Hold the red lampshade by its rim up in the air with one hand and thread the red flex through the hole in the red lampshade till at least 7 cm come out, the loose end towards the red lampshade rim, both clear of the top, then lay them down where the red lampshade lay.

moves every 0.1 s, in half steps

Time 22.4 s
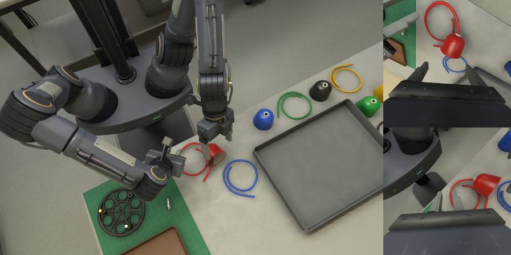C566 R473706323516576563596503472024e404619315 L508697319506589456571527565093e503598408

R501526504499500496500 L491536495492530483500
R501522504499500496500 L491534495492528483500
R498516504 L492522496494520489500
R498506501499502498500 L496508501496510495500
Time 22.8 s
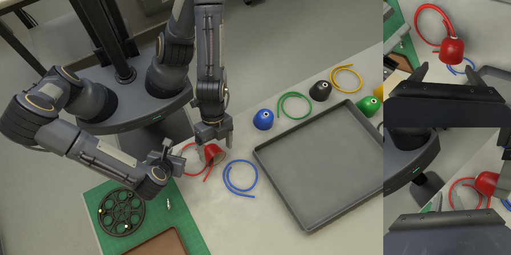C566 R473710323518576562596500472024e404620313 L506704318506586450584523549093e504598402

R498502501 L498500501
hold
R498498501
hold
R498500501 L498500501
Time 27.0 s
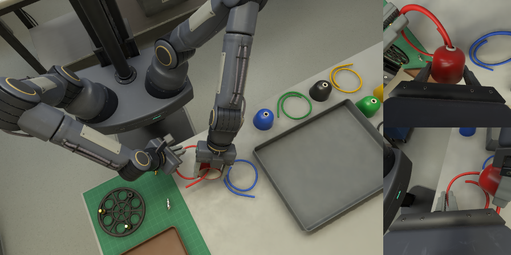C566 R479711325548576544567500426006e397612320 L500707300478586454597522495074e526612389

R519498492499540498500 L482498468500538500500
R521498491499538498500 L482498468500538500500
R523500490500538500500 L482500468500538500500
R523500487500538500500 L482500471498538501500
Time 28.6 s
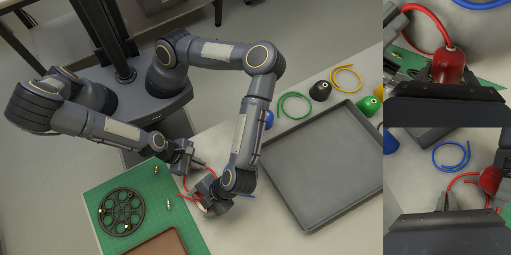C566 R496722313564576491486500401006e408617319 L490718280450586487559522422074e538643360

hold
hold
R498498501
hold
R498498501500500500516 L497500502500502500521
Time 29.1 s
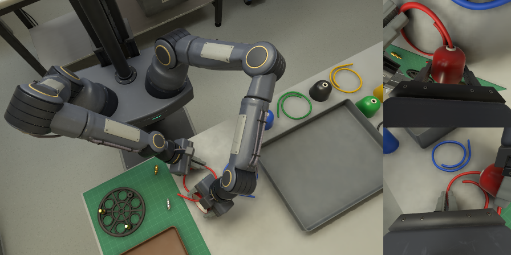C566 R496722313564576491486500401006e408617318 L490718280451586487559522422074e538643360

hold
hold
hold
hold
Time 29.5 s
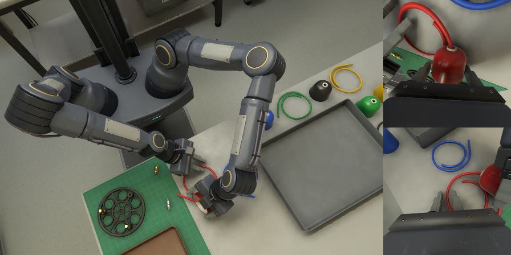C566 R496722313564576491486500401022e408617318 L490719280450586488558523422089e538644360

hold
L498496501
R494478502 L501476502
R487450503 L507448502
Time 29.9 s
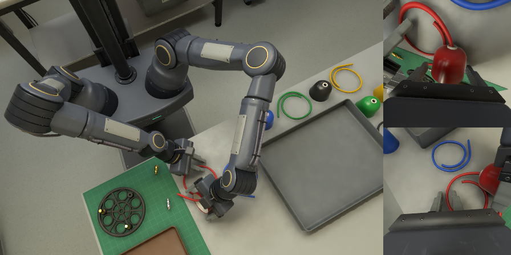C566 R496721313564577491486500401022e408616320 L490717280450586488558523422095e538643360

R478426505 L514424504
R468416505 L520412509e499470524
R459412507 L527406509
R452406507 L533400509
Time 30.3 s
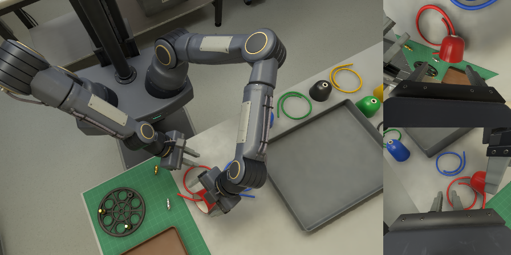C566 R490705314564576491486500401022e402603338 L495700282450586487558522422095e537636365

R448402508 L537394511
R448402508 L537394511
R462432507 L525424509
R481470502 L508468504
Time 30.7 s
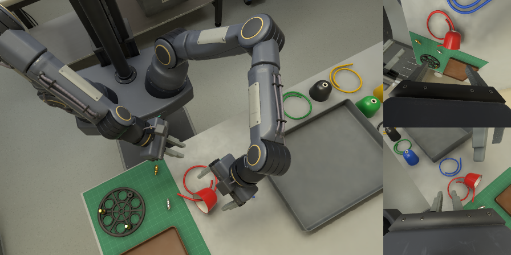C566 R481687315564576491486500401022e390595355 L502681283450586487559522422095e535630369

L501494502
hold
hold
hold
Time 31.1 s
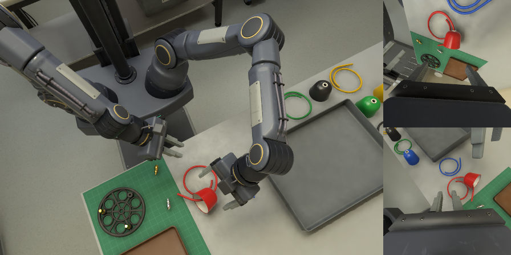C566 R480686315564576491486500401022e389595355 L503679284450586488558522422095e535629369

hold
hold
hold
hold
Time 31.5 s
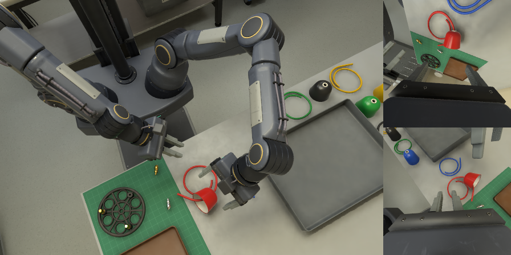C566 R480686315564576491486500401022e390595355 L503679284450586488558522422095e535629369

hold
hold
hold
hold
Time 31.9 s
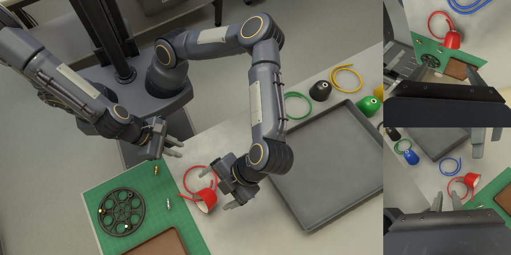C566 R480686315564576491486500401022e390595355 L503679284450586488558522422095e535629369

done
